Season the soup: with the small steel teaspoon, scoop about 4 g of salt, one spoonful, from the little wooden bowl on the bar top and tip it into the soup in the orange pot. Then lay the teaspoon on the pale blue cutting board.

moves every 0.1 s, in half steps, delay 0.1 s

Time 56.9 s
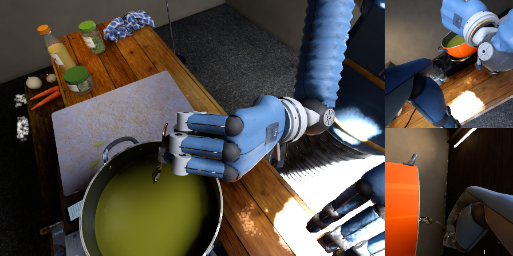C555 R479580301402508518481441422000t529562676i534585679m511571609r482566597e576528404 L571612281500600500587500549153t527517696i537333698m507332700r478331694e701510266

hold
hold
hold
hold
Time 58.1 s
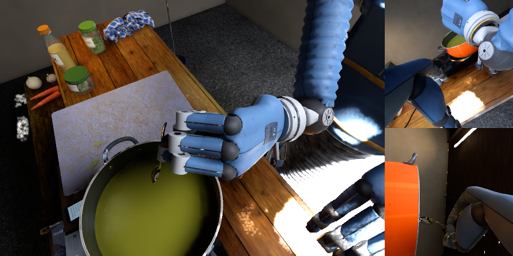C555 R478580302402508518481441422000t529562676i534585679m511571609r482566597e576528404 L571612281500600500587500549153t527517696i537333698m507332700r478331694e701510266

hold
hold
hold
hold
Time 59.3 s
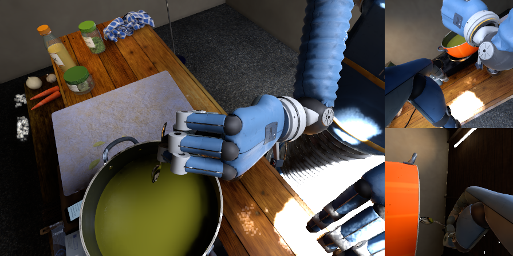C555 R478580302402508518481441422000t529562676i534585679m511571609r482566597e576528404 L571612281500600500587500549153t527517696i537333698m507332700r478331694e701510266

hold
hold
hold
hold
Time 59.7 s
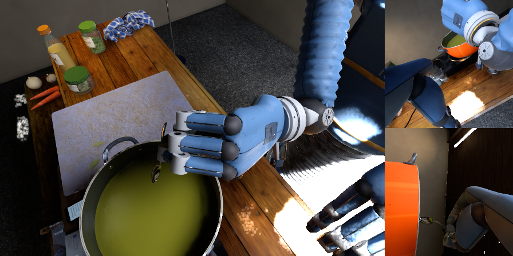C555 R478580302402508518481441422000t529562676i534585679m511571609r482566597e576528404 L571612281500600500587500549153t527517696i537333698m507332700r478331694e701510266

hold
hold
hold
R500492508500500494500
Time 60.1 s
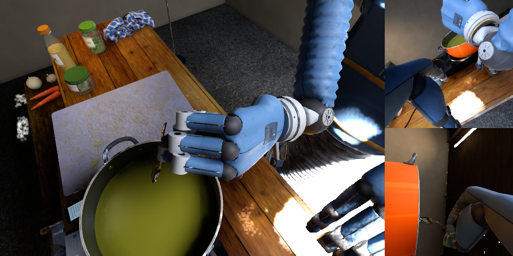C555 R478580302402508518481441422000t529562676i534585679m511571609r482566597e576528404 L571612281500600500587500549153t527517696i537333698m507332700r478331694e701510266

R500486514502500487500
R497476525500502477500
R492470538499502467500
R489470552497502459500
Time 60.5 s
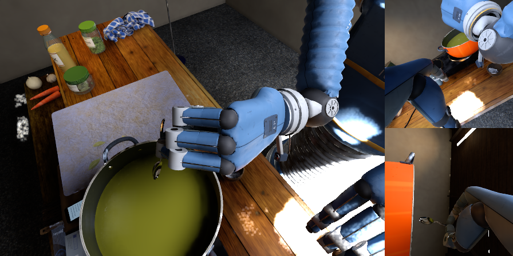C555 R478578305403517519475444421000t529562676i534585679m511571609r482566597e576523410 L571612281500600500587500549153t527517696i537333698m507332700r478331694e701510266

R484470565495504455500e475458590
R480478577493504452500i501496498m500500499r500501499
R477486586491506450500t501503499m500500498r500501498
R474492591487506452500m500500497r500501498
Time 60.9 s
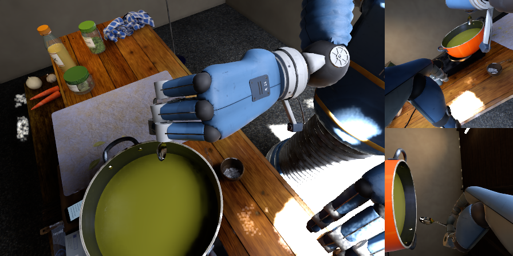C555 R475576316412543520458451424000t529562676i534584679m511571608r482567596e572514427 L571612281500600500587500549153t527517696i537333698m507332700r478331694e701510266

R475500596485506453500t500503499m500501497r500501498
R474508600484508454500r500501498e460502602
R474516603481510454500m500500498e455512601
R472524604480512456500e454522599
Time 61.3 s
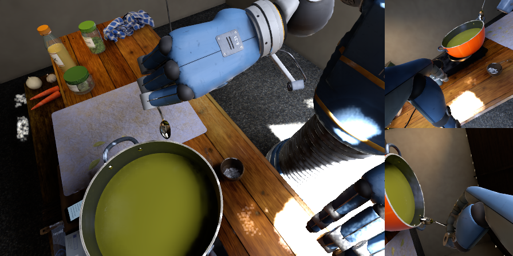C555 R471579332427566519443458429000t529562676i534584679m511571605r482568593e567512445 L571613281500600500587500549153t527517696i537333698m507332700r478331694e701510266

R468532605477512456500
R469540604477512458500
R469548604475514460500
R472558604474514461500e454548594
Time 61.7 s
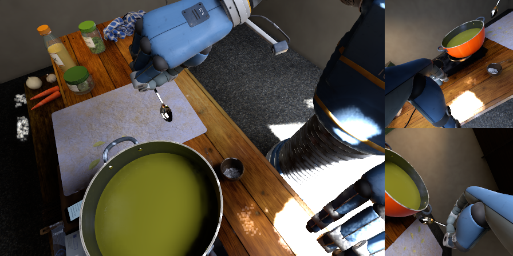C555 R467587348447584513429465439000t529562676i534584679m511571604r482568593e561515464 L570612281500600500587500549153t527517696i537333698m507332700r478331694e701510265

R472568601470516463500e453558595
R472580598468516464500e453566595
R472590596468516464500e458572590
R475600590468516467500e461576584
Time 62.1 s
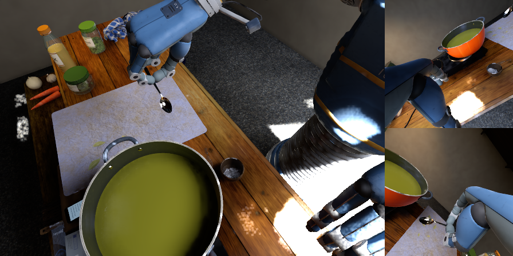C555 R463600364467594501418472451000t529562676i534584679m511571604r482568593e554524482 L570612281500600500587500549153t527517696i537333698m507332700r478331694e701510265

R478610584468516470500e463582580
R481618573469518474500e466584571
R484626565471516475500e466586560
R489632552474516478500m500500501e468586547
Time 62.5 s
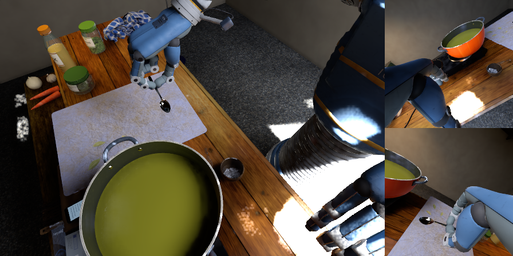C555 R460620376483597485409479464000t529562676i534584679m511571604r482568593e549538496 L570612281500600500587500549153t527517696i537333698m507332700r478331694e701510265

R491632542475514482500t500502499i500498498m500500502r500499501
R498626530480510488500i500497498m500500503r500499502
R500614520486508491500
R503592511489506494500t501503499i501496498m500500501
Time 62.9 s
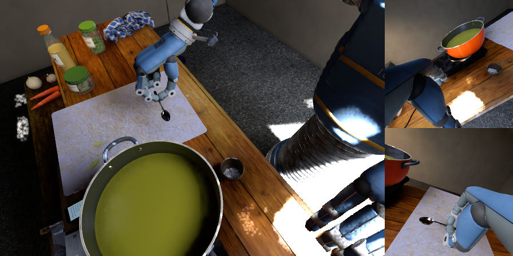C555 R459642381490596474405483472000t529562676i534585678m511571607r482567595e545550503 L570612282500600500587500549153t527517696i537333698m507332700r478331694e701510266

R503570506m500500499r500500499
R503550503496502498500m500500498
R504536502499502499500r500501498
R504526502t500502499r499500500
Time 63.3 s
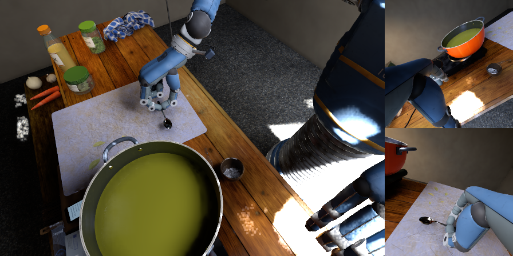C555 R459653382492595471405484474000t529562676i534584678m511571605r482567593e543556504 L570612281500600500587500549153t527517696i537333698m507332700r478331694e701510266

R503520500i500497499m500500502r500499502
R503518500m500500503r500499503
R503516500m500500504
Rr500500502
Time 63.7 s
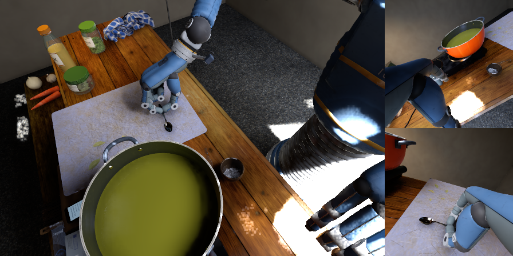C555 R459657382492595471404485475000t529562676i534584679m511571608r481567596e542558503 L570612281500600500587500549153t527517696i537333698m507332700r478331694e701510266

R503502500499500501500
hold
hold
hold
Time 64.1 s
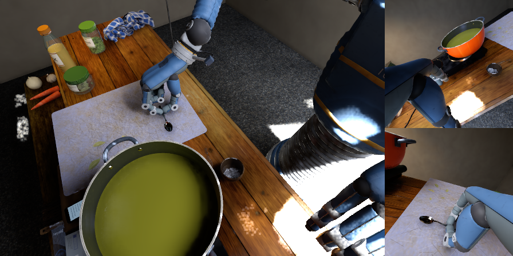C555 R459658382492595470405484475000t529562676i534584679m511571609r481567597e542559504 L570612281500600500587500549153t527517696i537333698m507332700r478331694e701510266

hold
hold
R504496499
R506496494
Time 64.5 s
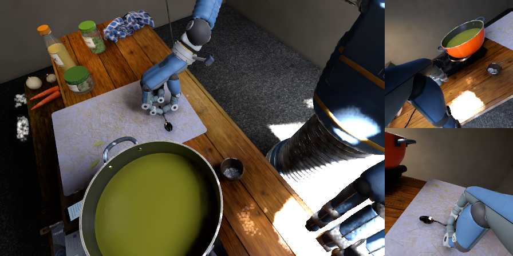C555 R459658382492595470405484475000t529562676i534584679m511571609r481567597e542559503 L570612281500600500587500549153t527517696i537333698m507332700r478331694e701510266

hold
hold
hold
hold
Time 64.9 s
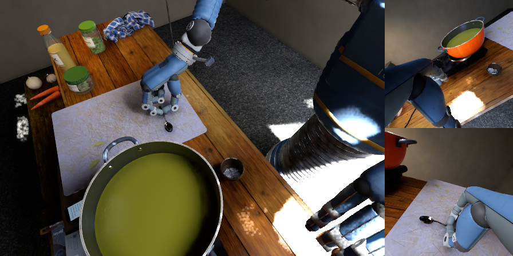C555 R459658381492595470405484475000t529562676i534584679m511571609r481567597e542558503 L570612281500600500587500549153t527517696i537333698m507332700r478331694e701510266

Rt500501500i500499499
Rt500501500i500499500
Rt500498500i500501500
Rt500497500i500503500
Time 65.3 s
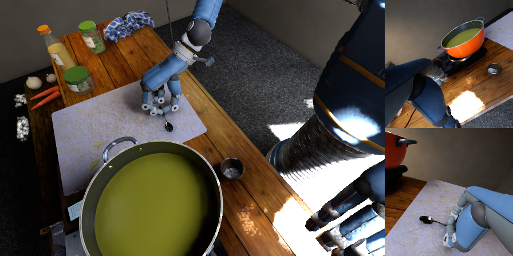C555 R459658381492595470405484475000t529561676i533585679m511571609r481567597e542558503 L570612281500600500587500549153t527517696i537333698m507332700r478331694e701510266

Rt501492500i499510500m500500503r500499503
Rt501484501i498518500r500498506
Rt501482499i498517500m500500503r500499507
Rt500484499m500500503
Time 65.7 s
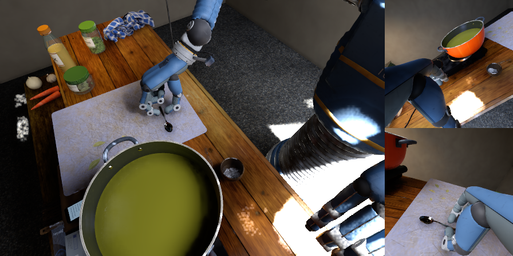C555 R459657381492595470405484475013t530547676i532602679m511571612r481565603e542558503 L570612281500600500587500549153t527517696i537333698m507332700r478331694e701510266

Rt500489499m500499507r500500503
hold
Rt499494502
Rt499496502r500500501
